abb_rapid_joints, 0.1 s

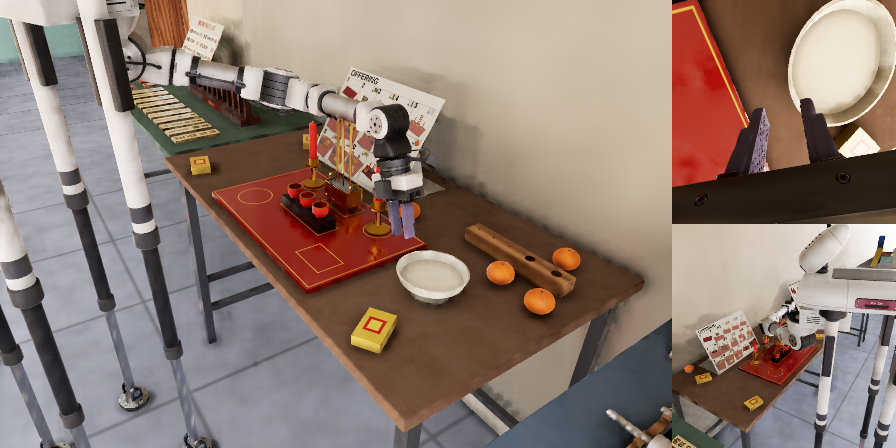R joints 41 76 80 67 105 74 -85, 389 -679 98, -13 -31 -94, -33 -88 33, 30. Torso joints 682. Base. Camera -406 -1113 631, 69 53 -50, 61 -79 1
MoveAbsJ [40.6,75.8,80.3,66.9,104.5,73.8,-84.9], vmax, fine, tool0;
g_MoveTo 30.1;
Set_torso [681.8];
Set_base [0.0,0.0,0.0];

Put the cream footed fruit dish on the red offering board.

MoveAbsJ [42.2,75.0,80.5,64.3,105.7,71.3,-85.2], vmax, fine, tool0;
Set_base [0.0,-0.2,0.0];
